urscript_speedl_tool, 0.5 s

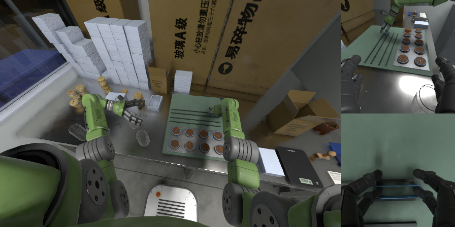R 358 711 565, 7 87 49, 99 0 -13, 53, tips 19 -34 146, 18 34 147, -18 37 147, -18 -38 147. L -176 532 422, 91 40 4, 4 0 -100, 126, tips 19 73 146, 18 -73 147, -18 -73 147, -18 73 147. Base. Camera 1510, 0 79 61, 100 0 0

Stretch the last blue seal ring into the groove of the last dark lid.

speedl(in_tool([-0.072, 0.029, -0.102, 0.42, -0.09, -0.81]), a=5) # right
rq_move(133) # right
set_thumb([0.000, -0.004, 0.000]) # right
set_index([0.000, 0.003, 0.000]) # right
set_middle([0.000, 0.006, -0.001]) # right
set_ring([0.000, -0.004, -0.002]) # right
speedl(in_tool([0.000, 0.001, 0.000, 0.00, 0.00, 0.00]), a=5) # left
rq_move(0) # left
set_thumb([0.000, 0.000, 0.000]) # left
set_index([0.000, 0.000, 0.000]) # left
set_middle([0.000, 0.000, 0.000]) # left
set_ring([0.000, 0.000, 0.000]) # left
set_base([0.000, 0.000, 0.000])
